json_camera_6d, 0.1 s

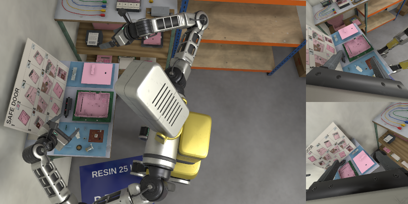R -195 -285 1050, -77 4 64, 43 -71 56, 110. L -364 93 1000, 24 -41 88, 74 67 11, 85. Base. Camera 1204, 3 -35 -94
{"right": {"position": [-0.195, -0.285, 1.050], "rotation": [-0.474, -0.699, -0.535, 0.426, -0.714, 0.556], "gripper": 0.110}, "left": {"position": [-0.364, 0.093, 1.000], "rotation": [0.630, -0.621, -0.466, 0.738, 0.666, 0.111], "gripper": 0.085}, "base": [0.000, 0.000, 0.000]}

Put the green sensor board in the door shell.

{"right": {"position": [-0.236, -0.260, 1.072], "rotation": [-0.524, -0.642, -0.560, 0.371, -0.764, 0.529], "gripper": 0.110}, "left": {"position": [-0.385, 0.098, 1.038], "rotation": [0.522, -0.737, -0.428, 0.836, 0.541, 0.089], "gripper": 0.072}, "base": [0.000, 0.000, 0.000]}
